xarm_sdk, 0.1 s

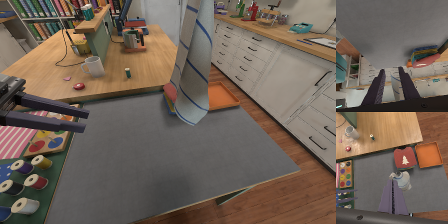R 426 -59 1291, 37 20 -91, -4 -97 -23, 2. L 348 210 1027, 20 -79 -57, 97 25 0, 35. Base. Head 0 46. Camera 151 0 1258, 70 0 -72, 0 -100 0
right.set_servo_cartesian([425.8, -58.8, 1291.3, -166.1, -20.4, -7.2])
right.set_gripper_position(12)
left.set_servo_cartesian([347.5, 210.3, 1027.4, -179.6, 55.0, 104.6])
left.set_gripper_position(231)
base.move(0.0, 0.0, 0.0)
head.move(-0.1, 45.7)

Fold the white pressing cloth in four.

right.set_servo_cartesian([425.9, -59.9, 1291.3, -164.7, -19.2, -10.7])
right.set_gripper_position(0)
left.set_servo_cartesian([347.5, 210.2, 1027.4, -179.5, 55.0, 104.6])
base.move(-0.1, 0.1, 0.0)
head.move(-0.1, 45.8)
